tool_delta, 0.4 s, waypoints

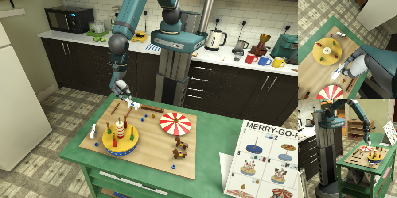R -78 425 564, 56 80 -21, -75 60 28, 6, tips 15 31 124, 16 61 125, 7 44 63. Base. Camera 1543, 3 60 80, 100 -5 0

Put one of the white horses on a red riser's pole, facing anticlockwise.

R515538501499494490494t501512497i501488496m500500500
